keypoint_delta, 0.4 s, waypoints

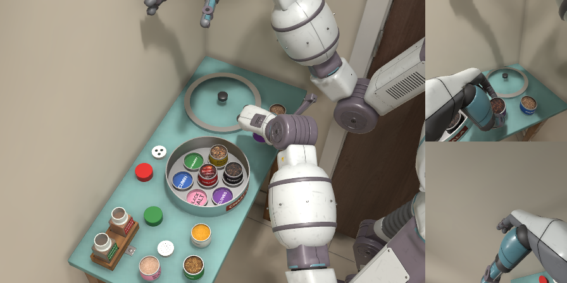R -73 780 902, -52 9 -85, -84 12 53, 119, tips 21 -14 152, 30 130 154, 6 130 155. L 133 1161 874, 20 90 38, 88 0 -47, 26, tips 22 -25 153, 22 -89 155, 9 -54 86. Camera 1248, 0 81 58, 100 0 0

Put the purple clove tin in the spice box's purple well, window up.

R500500500 L487471450463499525483500494t501483497i502516497m500500494
